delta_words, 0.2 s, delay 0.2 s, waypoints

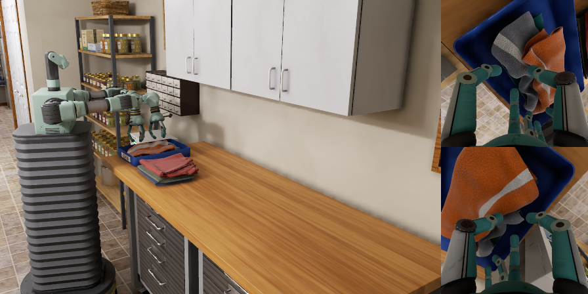R -502 665 2470, 8 99 -12, -55 15 83, 46, tips 0 -31 146, 27 16 146, -27 16 146. L -378 662 2546, 21 93 -31, 51 -37 -77, 52, tips 0 34 146, 29 -17 146, -29 -17 147. Base. Camera 765, 0 28 96, 100 -1 0

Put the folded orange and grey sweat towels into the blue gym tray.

R down 9 tipnear 1 open 1t500500500i500500500m500500500 L down 9 near 1 tipaway 1 open 1t500500500i501500501m501500499 B500500500
